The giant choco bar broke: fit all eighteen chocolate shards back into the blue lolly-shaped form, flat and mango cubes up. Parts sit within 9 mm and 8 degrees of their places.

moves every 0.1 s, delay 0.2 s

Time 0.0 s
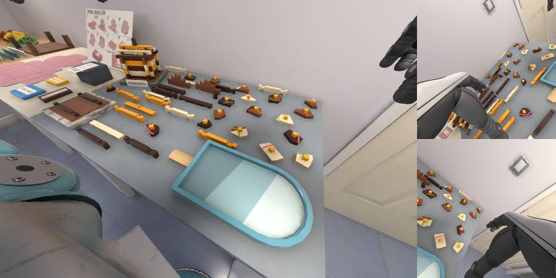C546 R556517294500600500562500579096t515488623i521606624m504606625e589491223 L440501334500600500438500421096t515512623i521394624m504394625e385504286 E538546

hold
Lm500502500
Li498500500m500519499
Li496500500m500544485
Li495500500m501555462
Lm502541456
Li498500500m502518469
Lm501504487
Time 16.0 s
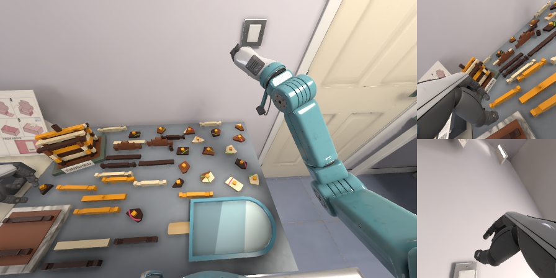C546 R525541378502521598419443514018t515524624i516569625m506544575e580590288 L367601294500600500515500401018t515476624i516431625m506456575e372509213 E496546

R473546511471498515500
R471547509471499513500e481497507
R469547507471500511500e494489512
R469548505471501510500e496486513
R468550503471503508500e494484514
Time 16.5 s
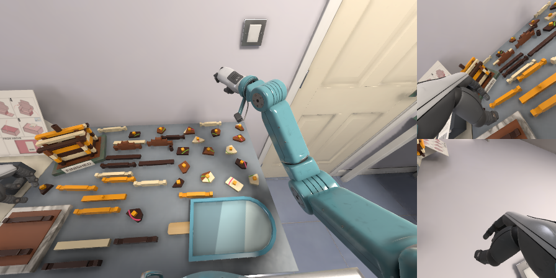C546 R509567382487567573435439545018t515524624i516569625m506544575e569590291 L367601294500600500515500401018t515476624i516431625m506456575e372509213 E496546

R467551500471504506500e493481515
R469553499472506504500e485484513
R471554497473509502500e471490508
R473555496474511498500
R477555495475514495500
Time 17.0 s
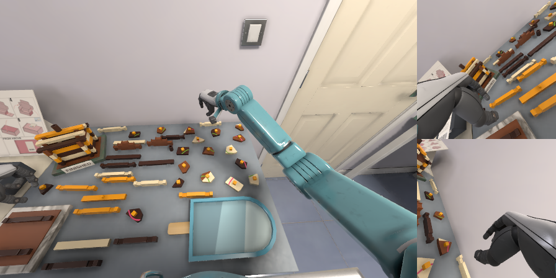C546 R493596381484594531446465577018t515524624i516569625m506544575e561582298 L367601294500600500515500401018t515476624i516431625m506456575e372509213 E496546

R485551498479516493500e462483506
R493545500484517492500e469478507
R501532503491514493500e479481506
R503520503496508496500e488488503
R502510502499504498500e495495501
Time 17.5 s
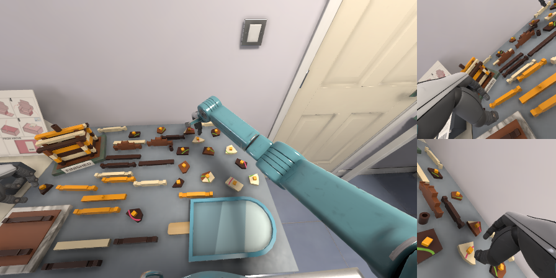C546 R486621379499600500468499595018t515524624i516569625m506544575e543574301 L367601294500600500515500401018t515476624i516431625m506456575e372509213 E496546

Re499498500
R500500500
hold
hold
R497508500500501500500t500505500i500496500
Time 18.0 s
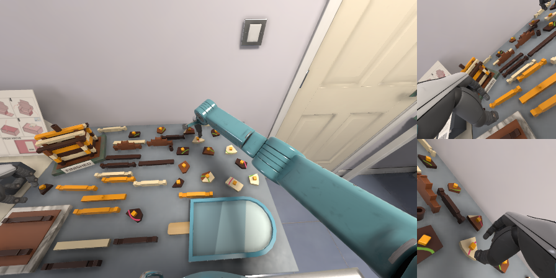C546 R487623380500600500472500596018t515524624i516569625m506544575e541572301 L367601294500600500515500401018t515476624i516431625m506456575e372509213 E496546

R495516500501503500500e491497499
R496518500501503500500e491496499
R498515501t500504500i500496500e493496500
R499512500t500504500i500496500e495497500
R500507501i500496500e497498500
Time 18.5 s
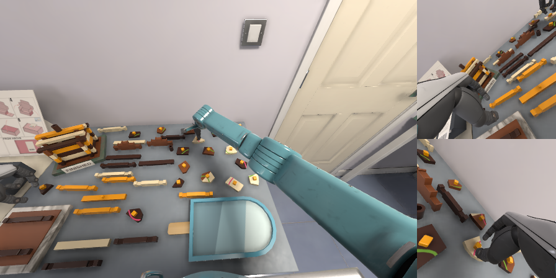C546 R485630380500600500475500597010t516529624i516565625m506544575e538571301 L367601294500600500515500401018t515476624i516431625m506456575e372509213 E496546

Rt500504500i500496500
Rt499504500i500496500
Rt499504500i500495500
Rt500501500i500499500
R500497500t501503499i501496499m500500498
